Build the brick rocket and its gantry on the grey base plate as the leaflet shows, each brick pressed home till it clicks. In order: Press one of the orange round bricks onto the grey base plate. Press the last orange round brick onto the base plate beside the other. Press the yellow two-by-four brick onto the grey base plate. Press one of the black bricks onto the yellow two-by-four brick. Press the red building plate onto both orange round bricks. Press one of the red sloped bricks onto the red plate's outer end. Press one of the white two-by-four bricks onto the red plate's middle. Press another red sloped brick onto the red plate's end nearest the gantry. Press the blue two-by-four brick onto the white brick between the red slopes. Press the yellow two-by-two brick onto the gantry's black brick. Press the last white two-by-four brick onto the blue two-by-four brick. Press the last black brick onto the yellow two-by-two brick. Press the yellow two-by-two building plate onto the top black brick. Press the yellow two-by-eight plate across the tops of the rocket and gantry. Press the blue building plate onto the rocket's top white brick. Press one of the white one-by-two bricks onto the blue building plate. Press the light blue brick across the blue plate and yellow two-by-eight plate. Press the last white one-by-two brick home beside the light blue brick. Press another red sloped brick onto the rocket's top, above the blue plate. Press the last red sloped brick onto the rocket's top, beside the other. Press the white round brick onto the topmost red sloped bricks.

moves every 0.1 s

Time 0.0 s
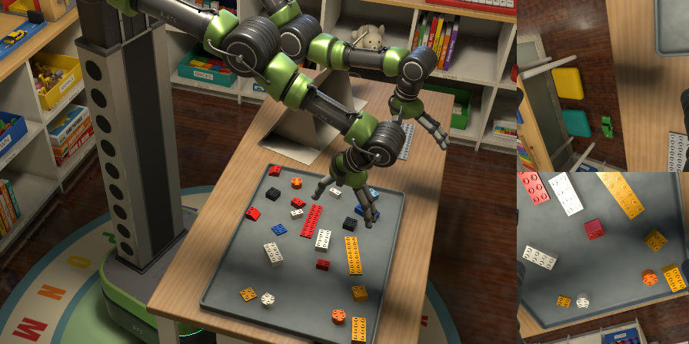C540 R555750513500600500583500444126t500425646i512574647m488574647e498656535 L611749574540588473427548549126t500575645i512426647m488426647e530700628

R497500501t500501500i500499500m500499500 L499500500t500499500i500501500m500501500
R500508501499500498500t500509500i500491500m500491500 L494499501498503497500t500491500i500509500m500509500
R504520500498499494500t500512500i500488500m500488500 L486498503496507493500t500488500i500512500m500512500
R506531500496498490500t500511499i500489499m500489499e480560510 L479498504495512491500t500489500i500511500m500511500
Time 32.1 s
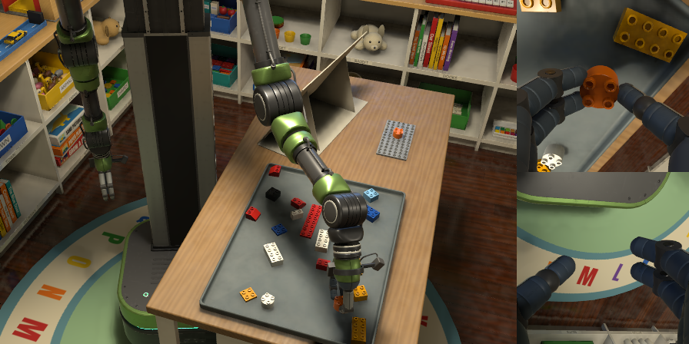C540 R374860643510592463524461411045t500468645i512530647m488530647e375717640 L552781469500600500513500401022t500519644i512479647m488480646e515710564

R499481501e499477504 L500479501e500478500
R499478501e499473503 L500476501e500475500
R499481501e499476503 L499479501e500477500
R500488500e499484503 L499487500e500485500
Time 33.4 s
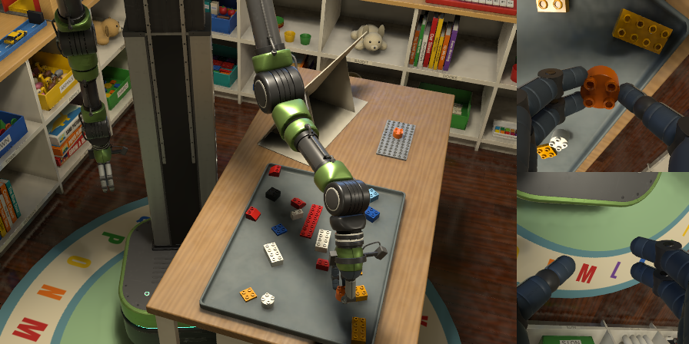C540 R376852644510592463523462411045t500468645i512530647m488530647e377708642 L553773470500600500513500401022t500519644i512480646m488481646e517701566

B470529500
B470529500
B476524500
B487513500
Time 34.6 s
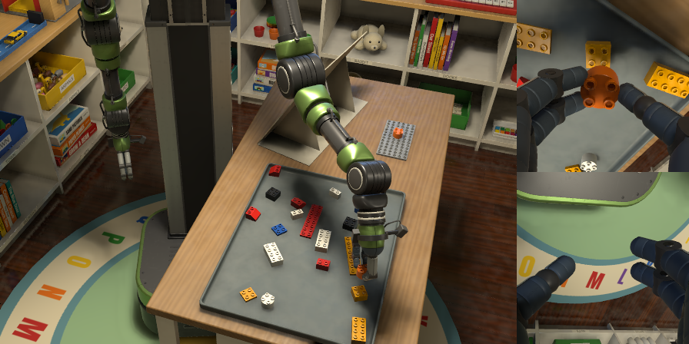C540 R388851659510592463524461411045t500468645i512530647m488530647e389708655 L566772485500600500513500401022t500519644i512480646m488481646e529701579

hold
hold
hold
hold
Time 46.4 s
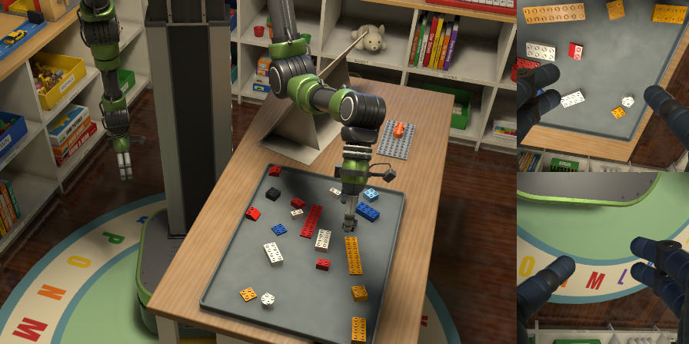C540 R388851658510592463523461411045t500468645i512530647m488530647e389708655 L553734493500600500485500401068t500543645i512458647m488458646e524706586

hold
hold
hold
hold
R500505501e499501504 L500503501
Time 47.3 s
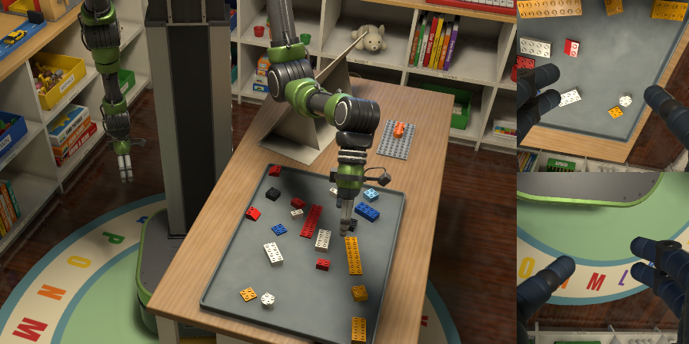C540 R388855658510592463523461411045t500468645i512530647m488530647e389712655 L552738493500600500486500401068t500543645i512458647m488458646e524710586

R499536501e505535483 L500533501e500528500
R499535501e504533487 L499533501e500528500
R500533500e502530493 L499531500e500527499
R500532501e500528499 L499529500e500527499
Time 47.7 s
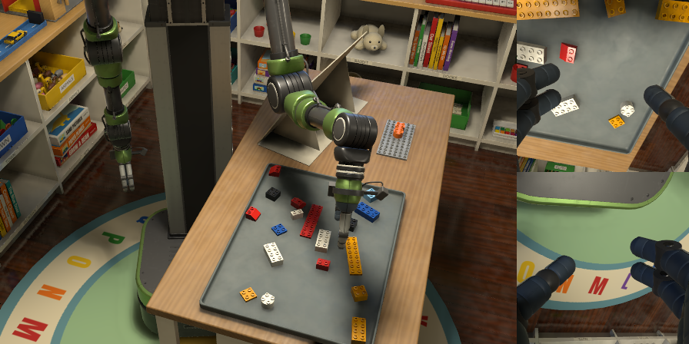C540 R388865658510592463523461411045t500468645i512530647m488530647e390723650 L552748493500600500486500401068t500543645i512458647m488458646e524719587

R500532501e500528501 L500529501e501527499
R500532502e500528500 L500529501e501528499
R500531501e498526506 L500528501e501527499
R500531501e498526505 L500528501e501527499
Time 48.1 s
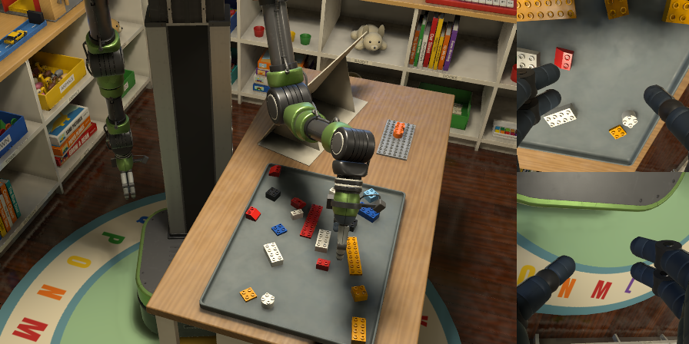C540 R388874658510592463523461411045t500468645i512530647m488530647e391733649 L552757493500600500486500401068t500543645i512458647m488458646e524728587

R500531501e499527502 L500528501e501527499
R499530501e498525505 L499527501e501527499
R499530501e499526504 L499527501e500527499
R499530501e498525505 L499527501e501527499
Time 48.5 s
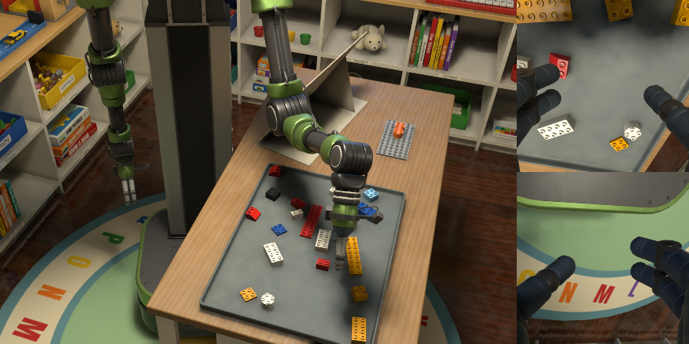C540 R388883658510592463523461411045t500468645i512530647m488530647e390741649 L552766493500600500486500401068t500543645i512458647m488458646e524737587

R500530501e498525507 L500527501e501527499
R500530501e498525507 L500527501e501527499
R500531501e499526504 L500528501e501527499
R500531501e499527503 L500528501e501527499
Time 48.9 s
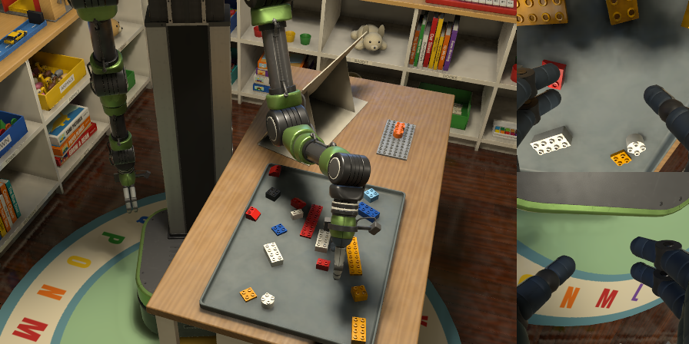C540 R388892658510592463523461411045t500468645i512530647m488530647e390750649 L552775493500600500486500401068t500543645i512458647m488458646e524745587

R500530501e498525507 L500527501e501527499
R500527501e494520519 L500524501e501526498
R499521501e492514527 L500518501e501523497
R499514501e493507523 L499511501e501515497
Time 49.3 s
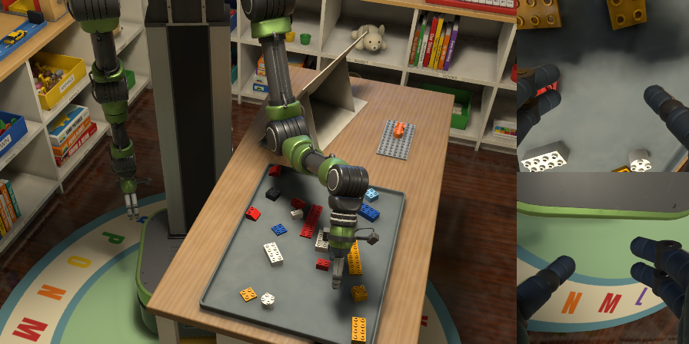C540 R388900658510592463523462411045t500468645i512530647m488530647e390757653 L552782493500600500486500401068t500543645i512458647m488458646e524754586

hold
hold
R500503501
hold
hold
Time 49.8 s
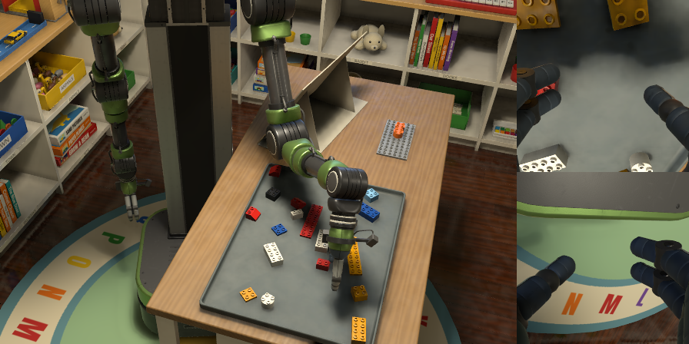C540 R388901658510592463523461411045t500468645i512530647m488530647e389758655 L552784493500600500486500401068t500543645i512458647m488458646e524756586

hold
L505501487
L511501472
L518500452500499501500
L522500440
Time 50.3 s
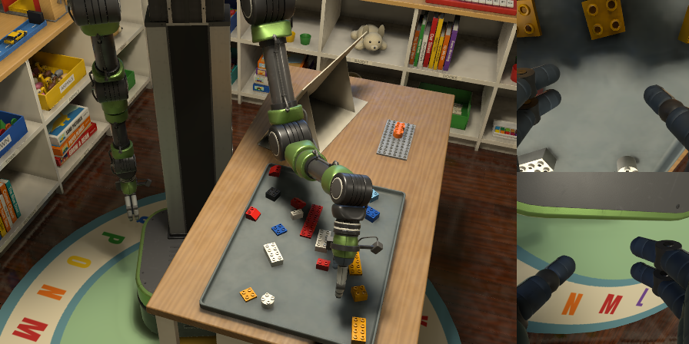C540 R388901659510592463523461411045t500468645i512530647m488530647e389758655 L554784485500600500486500401068t500543645i512458647m488458646e526752580

L523500435
L522500438
L518504450
L513507464
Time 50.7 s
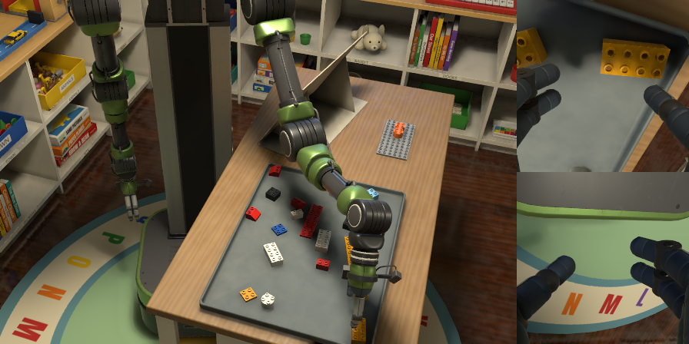C540 R388901658510592463523462411045t500468645i512530647m488530647e389758655 L561784465499600501487501401068t500543645i512458647m488458646e533737562

L508508479
hold
hold
hold
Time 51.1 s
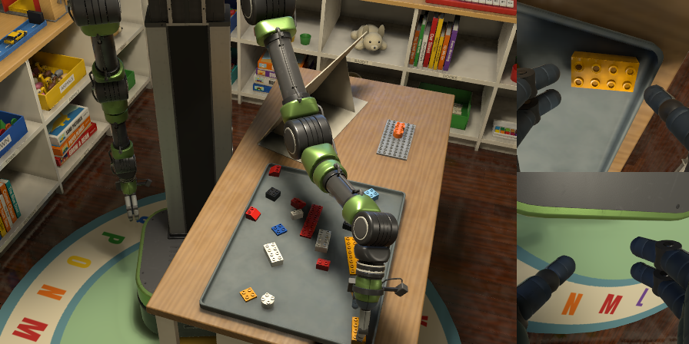C540 R388901658510592463523461411045t500468645i512530647m488530647e389758655 L563786459499600500487500401068t500543645i512458647m488458646e535731557

hold
hold
L500502501t500495500i500505500m500505500
L500504501
L499507501i500505500m500505500
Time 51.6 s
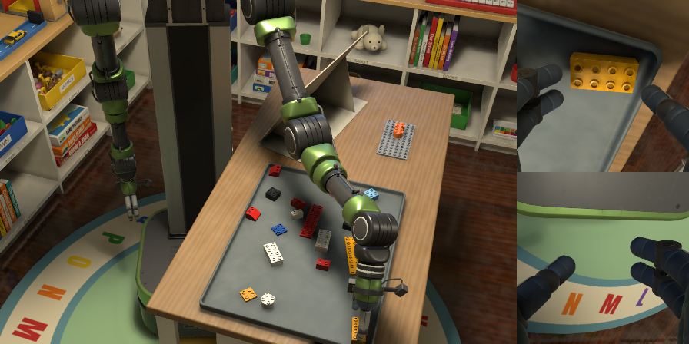C540 R388901658510592463523461411045t500468645i512530647m488530647e389758655 L563786459499600500487500401062t500540645i512461647m488461646e535732558

L499509501500500499500t500493500i500505500m500505500
L499509500t500499500i500501500m500501500
L500508500
L500508500
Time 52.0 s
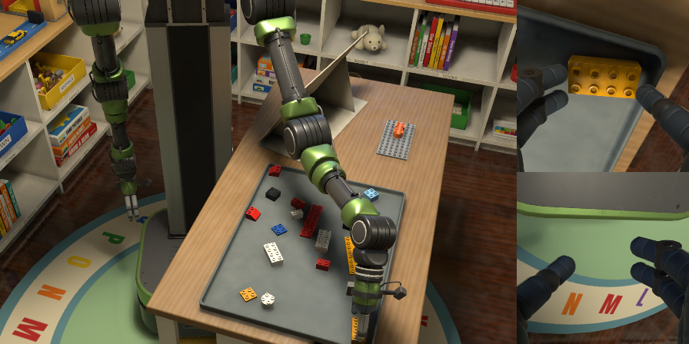C540 R388901658510592463523461411045t500468645i512530647m488530647e389758655 L563789459500600500487500401056t500537645i512464647m488464646e534732557

L500508501
L500508501
L500506501
L500504502
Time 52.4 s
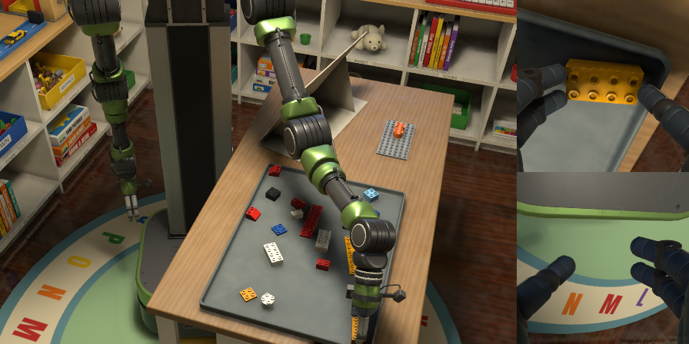C540 R388901658510592463523461411045t500468645i512530647m488530647e389758655 L563791459500600500487500401057t500537645i512463647m488463646e534732557

L500502504
L500502507t500500501
L500501509
L500501510
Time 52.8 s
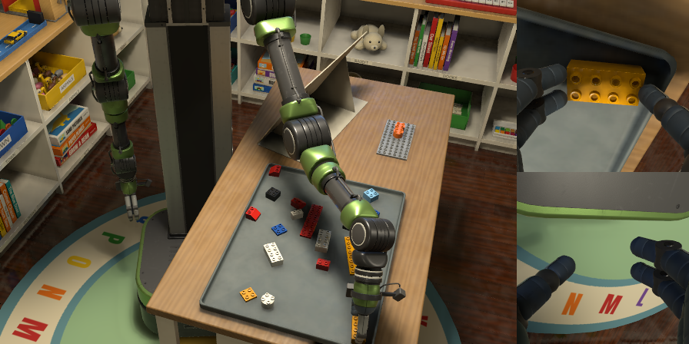C540 R388901658510592463523461411045t500468645i512530647m488530647e389758655 L563792461500600500487500401058t500538646i512463647m488463646e534733559

L501501511
L501502510
L500501508
L500498505
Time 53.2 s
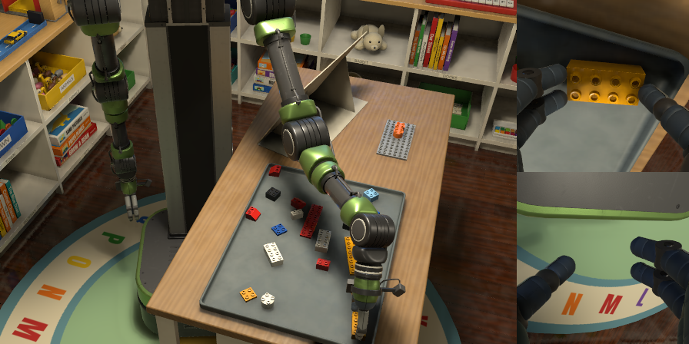C540 R388901658510592463523461411045t500468645i512530647m488530647e389758655 L563792464500600500487500401058t500538646i512463647m488463646e534736561

L500494503t500504500i500496500m500496500
L500491502t500511499i500490500m500490500
L499489501
L499489500t500506500
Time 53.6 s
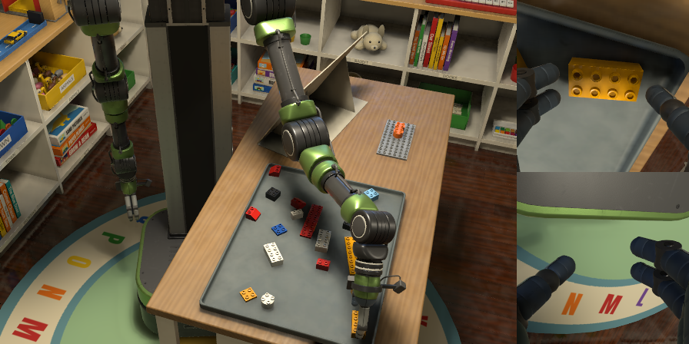C540 R388901658510592463523461411045t500468645i512530647m488530647e389758655 L563789464500600500487500401074t500547645i512456647m488456647e534737562

L499490500
L500492500
L500494501
hold
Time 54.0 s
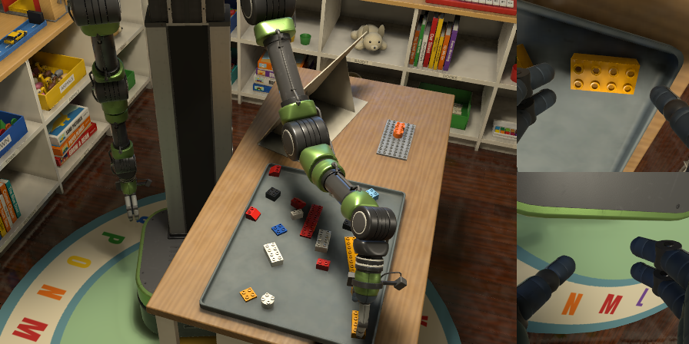C540 R388901658510592463523461411045t500468645i512530647m488530647e389758655 L563786464500600500487500401078t500548646i512453647m488453646e534736562

hold
hold
L499504500
L499508500
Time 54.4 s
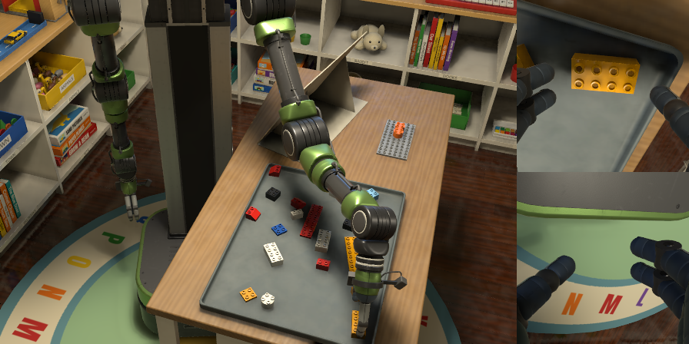C540 R388901658510592463523461411045t500468645i512530647m488530647e389758655 L563787464500600500487500401078t500548646i512453647m488453646e534736562

L499514500
L499517501
L499517501
L500514501t500496500i500504500m500505500
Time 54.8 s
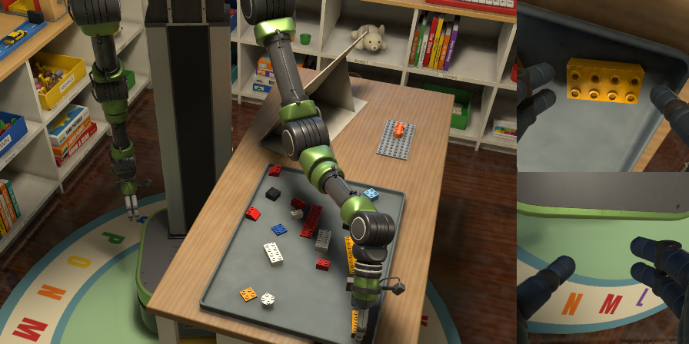C540 R388901658510592463523461411045t500468645i512530647m488530647e389758655 L563792464500600500487500401078t500548646i512453647m488454646e534737562

L500510501t500488500i500512500m500512500
L500506501i500512500m500512500
Lt500488500i500512500m500511500
Lt500495499i500503500m500504500
Lt500483496i500511498m500512498
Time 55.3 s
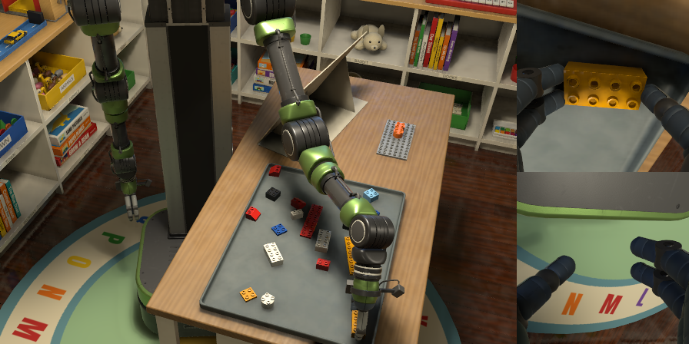C540 R388901659510592463523461411045t500468645i512530647m488530647e389758655 L563793464500600500487500401060t500539646i512463647m488463647e534737562

Lt500472492i500520496m500521496
Lt500470491i500523495m500523495
Lt500469491i500526494m500527494
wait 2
L500491501
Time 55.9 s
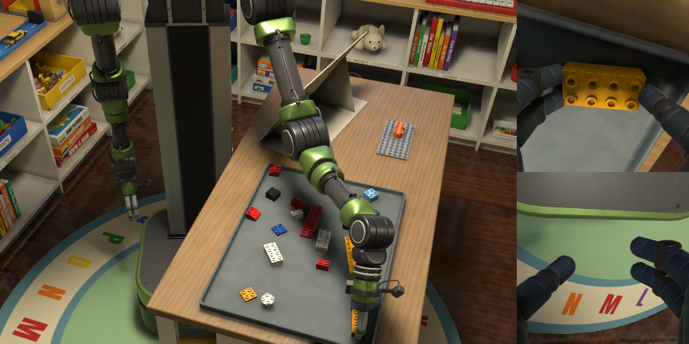C540 R388901658510592463523461411045t500468645i512530647m488530647e389758655 L563793464500600500487500401057t500537645i512463647m488463647e534737562

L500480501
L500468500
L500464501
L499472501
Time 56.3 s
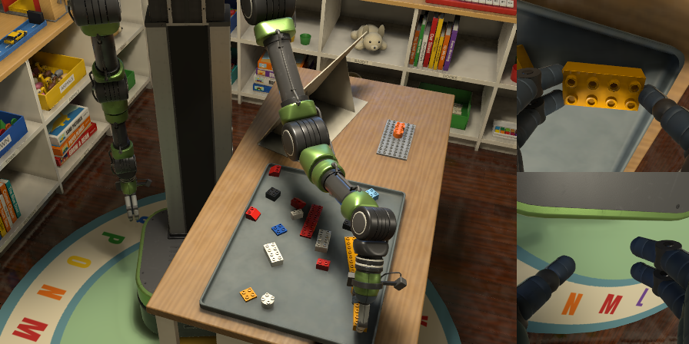C540 R388901658510592463523461411045t500468645i512530647m488530647e389758655 L563785464500600500487500401057t500537645i512463647m488463647e534737562

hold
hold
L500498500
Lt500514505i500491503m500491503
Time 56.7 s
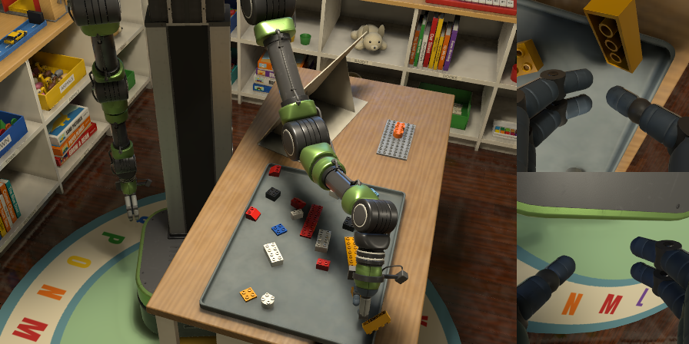C540 R388901658510592463523461411045t500468645i512530647m488530647e389758655 L563781464500600500487500401006t500509637i512486642m488487641e534736562

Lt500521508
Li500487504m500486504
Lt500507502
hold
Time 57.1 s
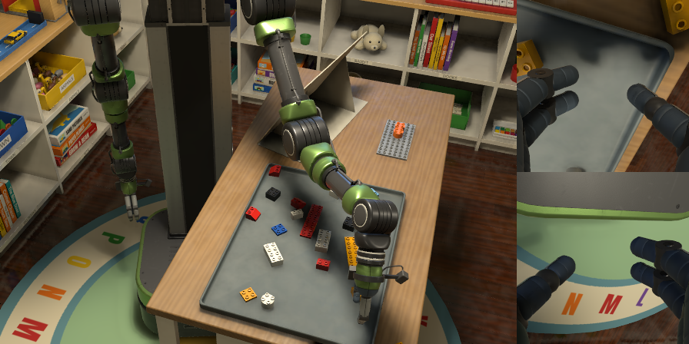C540 R388901658510592463523461411045t500468645i512530647m488530647e389758655 L563781464500600500487500401040t500529645i512472646m488472646e534736561

hold
L500505501t500502500i500498500m500498500
L500509501t500510500i500489500m500489500
Lt500518500i500482500m500482500
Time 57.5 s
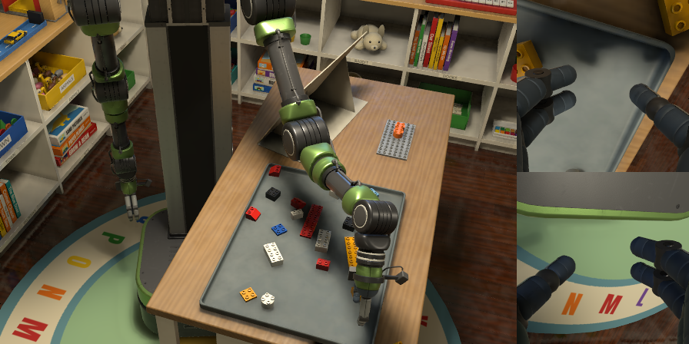C540 R388901658510592463523461411045t500468645i512530647m488530647e389758655 L563782464500600500487500401047t500533645i512469646m488469646e534736561

L499505501
hold
hold
hold
hold
